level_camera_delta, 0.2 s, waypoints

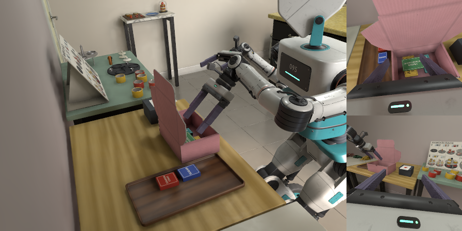R 156 522 1413, -74 7 -67, -66 9 75, 128. L 29 548 914, -67 70 -25, -36 -1 93, 108. Base. Camera 673, -4 49 87, 100 8 0

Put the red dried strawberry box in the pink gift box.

R500500500500500500500 L503493452499503504469 B500500500
